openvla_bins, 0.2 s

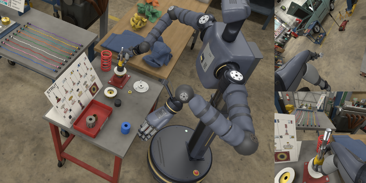R -114 -207 1915, -45 77 46, -62 -64 46, 28, tips 15 23 125, 24 66 126, 7 68 126, -10 42 56, -22 42 51. L 60 157 1147, -11 64 76, 86 -32 40, 96, tips 15 12 123, 21 -106 124, 4 -106 125, -13 -107 122, -28 -104 102. Base. Camera 1512, 11 -65 -76

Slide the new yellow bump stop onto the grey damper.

128 128 128 128 128 128 36 128 126 129 128 129 128 128 129 128 128 128 128 128 128 128 128 128 128 128 128 128 255 128 128 128 128 128 128 128 128 128 128 128 128 128 128 128 128 128 128
